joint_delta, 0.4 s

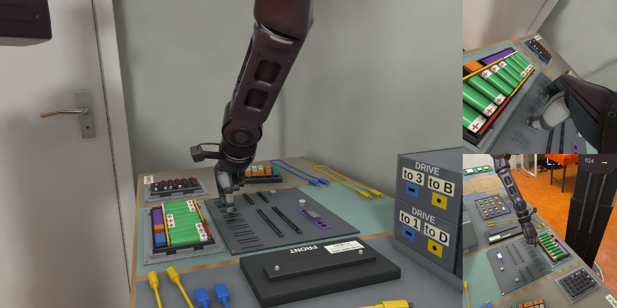R joints 65 62 -126 106 -12 -8 71, 345 -199 48, 1 2 -100, 57 82 2, 24, tips 13 14 104, 13 64 105, 6 37 62, -8 34 55, -18 33 50. Torso joints 812. Base. Camera -119 -626 290, 73 64 -22, 65 -76 -5

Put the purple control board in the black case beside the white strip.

R544465495266531726505501t500500500i500500500m500500500r500500500l500500500 B500500500
